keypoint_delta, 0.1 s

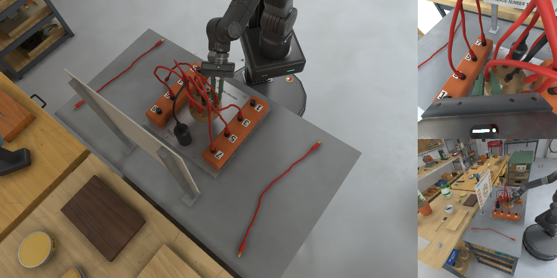R -54 837 555, -11 71 -70, -99 0 16, 13. Base. Camera 981, -9 90 42, 100 10 0

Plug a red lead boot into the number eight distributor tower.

R500505500487501502511501498
